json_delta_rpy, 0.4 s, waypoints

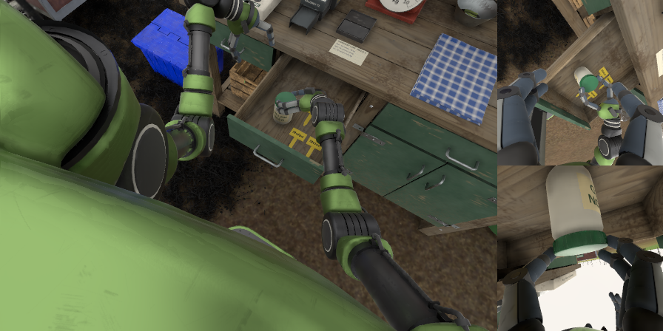R 632 220 115, 10 78 -62, -97 20 10, 65, tips 0 -43 146, 12 44 147, -12 35 146. L 630 365 274, 21 -21 -95, 67 -68 30, 98, tips 0 58 145, 12 -57 147, -12 -57 147. Camera 82 33 873, 31 20 -93, 54 -84 0

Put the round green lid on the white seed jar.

{"right": {"position": {"x": 0.3, "y": 0.2, "z": -3.7}, "rotation": {"roll": -0.2, "pitch": -0.1, "yaw": 0.0}, "grip": 0.40, "thumb": {"thumb_x": 0.0, "thumb_y": 6.0, "thumb_z": -0.2}, "index": {"index_x": 0.0, "index_y": -8.8, "index_z": -0.4}, "middle": {"middle_x": 0.0, "middle_y": -0.3, "middle_z": 0.0}}, "left": {"position": {"x": -0.1, "y": -0.1, "z": 0.1}, "grip": 0.78, "thumb": {"thumb_x": 0.0, "thumb_y": 0.2, "thumb_z": 0.5}, "index": {"index_x": 0.0, "index_y": -0.4, "index_z": -0.1}, "middle": {"middle_x": 0.0, "middle_y": -0.4, "middle_z": -0.1}}}
